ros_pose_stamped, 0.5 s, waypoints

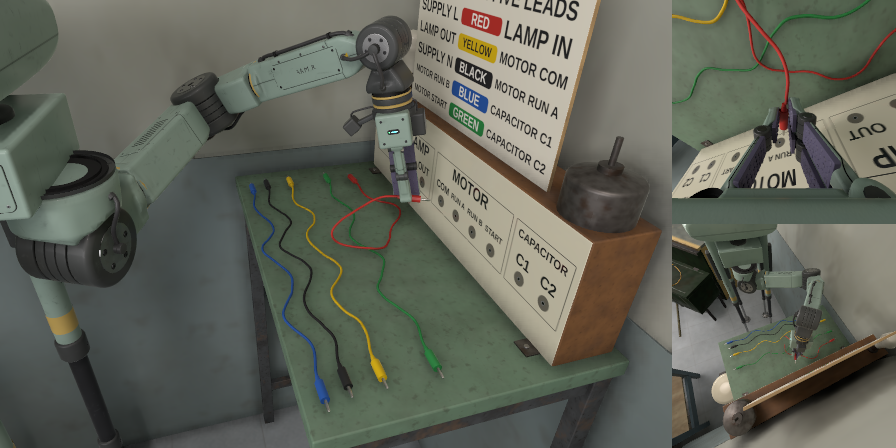R 720 124 112, 20 -8 -98, 35 94 0, 11. Base. Camera 465 -607 504, 15 84 -52, 98 -17 1
pose: {position: {x: 0.7202, y: 0.1236, z: 0.1122}, orientation: {x: 0.178, y: 0.978, z: -0.022, w: 0.105}}
gripper: {position: 0.0106}
base: {forward: 0.0000, left: 0.0000, turn_left: 0.000}

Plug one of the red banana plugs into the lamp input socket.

pose: {position: {x: 0.7053, y: 0.2523, z: 0.1133}, orientation: {x: -0.037, y: 0.994, z: 0.005, w: 0.102}}
gripper: {position: 0.0000}
base: {forward: 0.0001, left: 0.0000, turn_left: 0.000}
